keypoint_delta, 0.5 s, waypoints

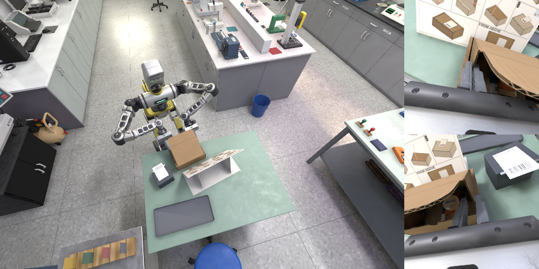R -253 1133 627, 42 49 -77, -89 6 -45, 16. L -58 1142 706, 41 47 -78, -86 -6 -50, 2. Base. Camera 1241, -1 83 55, 100 1 0

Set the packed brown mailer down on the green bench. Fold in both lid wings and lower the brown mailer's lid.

R482492505475499483471499493 L500500499496504500504504504 B500500500
